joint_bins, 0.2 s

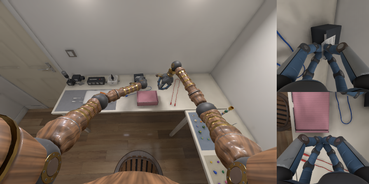R joints 28 48 -55 66 55 -94 61, 786 -171 149, -7 30 -95, 77 -59 -24, 9, tips 0 -14 178, 10 -1 178, 0 14 177, -10 -1 178. L joints 13 49 -83 59 -1 -57 -53, 927 52 82, 75 15 -64, 31 78 55, 7, tips 0 15 179, 12 0 177, 0 -12 177, -16 2 177. Torso joints 567. Base. Camera 113 5 944, 60 5 -80, 8 -100 0

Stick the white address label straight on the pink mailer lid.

128 128 128 128 128 128 128 6 128 128 128 128 128 128 128 128 128 128 128 128 128 128 128 128 128 128 128 0 128 127 127 127 128 127 128 129 128 128 128 128 128 128 128 128
